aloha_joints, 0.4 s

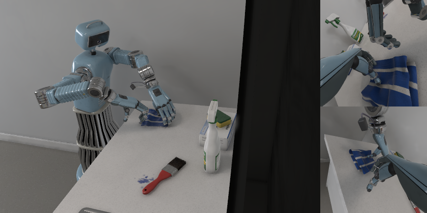R joints 8 100 19 91 121 -68 -30, 513 -400 71, -11 -5 -99, 81 57 -12, 59, tips 16 52 128, 25 127 128, 6 128 127, -11 128 122, -28 131 106. L joints 118 -1 -73 37 79 -60 18, 625 -303 26, -2 21 -98, -69 70 17, 59, tips 16 -51 128, 25 -127 128, 7 -127 127, -11 -128 123, -27 -131 106. Torso joints 254. Camera 1051 -1419 758, -32 81 -49, 94 32 -8
[2.054, -0.018, -1.268, 0.648, 1.380, -1.042, 0.316, 0.55, 0.016, -0.051, 0.128, 0.025, -0.127, 0.128, 0.007, -0.127, 0.127, -0.011, -0.128, 0.123, -0.027, -0.131, 0.106, 0.134, 1.749, 0.326, 1.584, 2.116, -1.179, -0.522, 0.54, 0.016, 0.052, 0.128, 0.025, 0.127, 0.128, 0.006, 0.128, 0.127, -0.011, 0.128, 0.122, -0.028, 0.131, 0.106, 0.254]

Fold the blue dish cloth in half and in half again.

[2.060, -0.025, -1.262, 0.630, 1.388, -1.054, 0.301, 0.57, 0.016, -0.051, 0.128, 0.025, -0.129, 0.128, 0.007, -0.127, 0.127, -0.011, -0.128, 0.123, -0.027, -0.130, 0.106, 0.172, 1.751, 0.270, 1.560, 2.140, -1.155, -0.566, 0.54, 0.016, 0.051, 0.127, 0.025, 0.127, 0.128, 0.006, 0.127, 0.127, -0.011, 0.128, 0.122, -0.028, 0.130, 0.106, 0.253]
